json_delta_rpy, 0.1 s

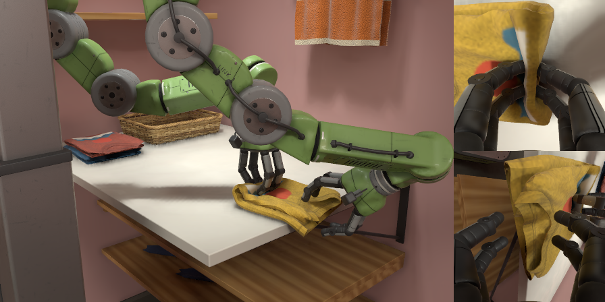R 399 -279 809, -8 78 -61, -6 61 79, 62, tips 18 -39 147, 18 39 147, -18 39 146, -18 -38 146. L 384 -122 825, 0 -9 -100, -4 100 -9, 2, tips 18 8 146, 18 -9 146, -18 -9 145, -18 10 147. Base. Camera -351 -797 1193, 66 70 -27, 73 -68 -1

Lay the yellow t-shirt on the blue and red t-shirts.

{"right": {"position": {"x": 1.2, "y": -0.2, "z": 0.1}, "rotation": {"roll": 0.0, "pitch": 0.0, "yaw": 0.6}, "grip": 0.50}, "left": {"position": {"x": 0.4, "y": -2.2, "z": 0.0}, "grip": 0.00}}
